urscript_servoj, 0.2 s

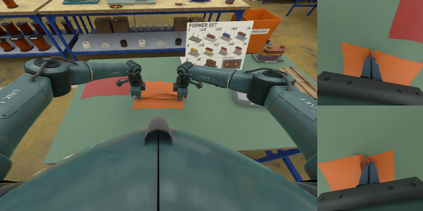R joints 70 18 -96 60 -102 70 -43, 545 -123 855, 1 0 -100, -100 3 -1, 2. L joints 76 14 -110 56 -88 63 -49, 554 115 855, 0 -1 -100, 100 -4 0, 2. Torso joints 501. Base. Head 0 55. Camera 101 0 1418, 57 0 -82, 0 -100 0
servoj([1.2156, 0.3146, -1.6755, 1.0435, -1.7731, 1.2186, -0.7572]) # right
rq_move(250) # right
servoj([1.3318, 0.2473, -1.9193, 0.9723, -1.5336, 1.0982, -0.8516]) # left
rq_move(251) # left
set_torso([0.501])
set_base([0.000, 0.000, 0.0000])
set_head([-0.0016, 0.9615])

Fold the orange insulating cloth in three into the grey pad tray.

servoj([1.2487, 0.3322, -1.6656, 1.0799, -1.7618, 1.2545, -0.7451]) # right
rq_move(248) # right
servoj([1.3701, 0.2662, -1.9110, 1.0153, -1.5270, 1.1292, -0.8338]) # left
rq_move(248) # left
set_head([0.0002, 0.9611])
